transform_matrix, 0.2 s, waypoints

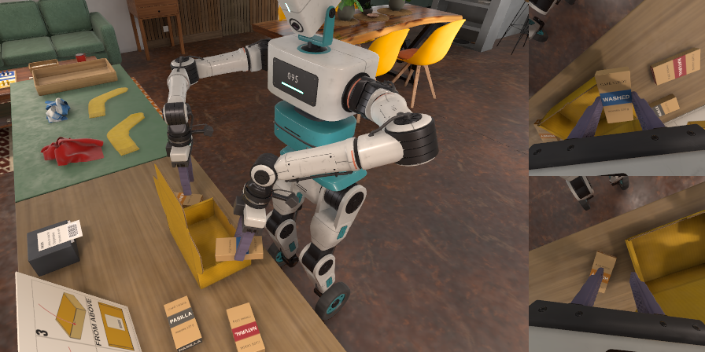R 497 -92 123, 0 0 -100, 55 83 0, 57. L 504 220 123, 23 -14 -96, 54 84 0, 61. Base. Camera 805 728 818, -47 -63 -62, -80 60 0
right matrix: -0.833 0.554 0.002 0.497 0.554 0.833 -0.003 -0.092 -0.003 -0.001 -1.000 0.123; gripper: 0.057
left matrix: -0.808 0.542 0.232 0.504 0.522 0.840 -0.145 0.220 -0.274 0.004 -0.962 0.123; gripper: 0.061
base: 0.000 0.000 0.000

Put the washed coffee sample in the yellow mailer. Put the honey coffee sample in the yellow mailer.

right matrix: -0.832 0.556 0.000 0.496 0.556 0.831 0.002 -0.093 0.001 0.002 -1.000 0.123
left matrix: -0.819 0.525 0.232 0.504 0.505 0.851 -0.144 0.219 -0.273 -0.001 -0.962 0.124; gripper: 0.057
